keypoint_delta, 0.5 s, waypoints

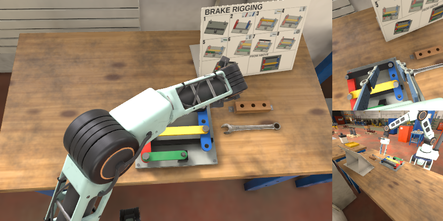R 177 803 412, -1 94 34, 100 -1 4, 60. Base. Camera 1812, 5 91 40, 100 -5 0

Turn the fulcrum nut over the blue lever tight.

R483483463524466575523467546
